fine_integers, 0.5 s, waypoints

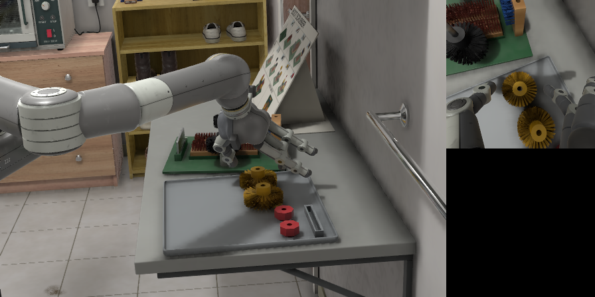R 579 314 68, 3 51 -86, 100 0 3, 97, tips 0 -62 176, 30 125 157, 0 58 178, -30 124 158. Camera 1124 -1166 690, -37 86 -35, 93 37 -5
57882,31395,6826,-19281,-19355,-5617,9727,0,-6237,17608,3034,12455,15718,0,5821,17803,-3034,12410,15760

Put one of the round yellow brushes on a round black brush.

57817,31348,3507,-19186,-19428,-5602,9567,0,-6122,17610,3034,12535,15627,0,5854,17807,-3034,12664,15574
